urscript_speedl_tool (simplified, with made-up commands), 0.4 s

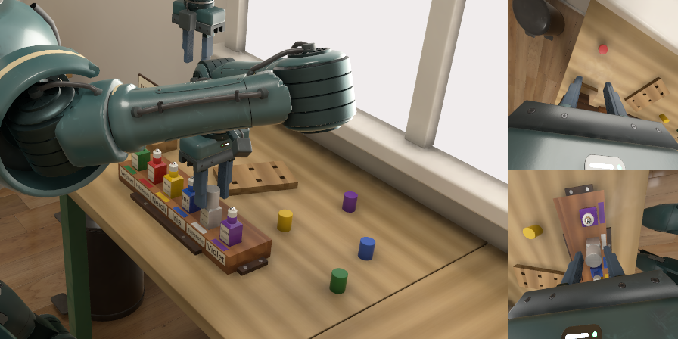R -27 606 986, 0 100 1, -72 1 -69, 38. L -85 533 1421, 0 100 0, 78 0 -62, 40. Base. Camera 699, 4 49 87, 100 -7 0

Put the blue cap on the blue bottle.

right: speedl(in_tool([0.060, -0.059, -0.096, -0.02, 0.04, -0.71]), a=5)
right: rq_move(153)
left: speedl(in_tool([0.000, 0.000, 0.000, 0.00, 0.00, 0.00]), a=5)
left: rq_move(162)
set_base([0.000, 0.000, 0.000])
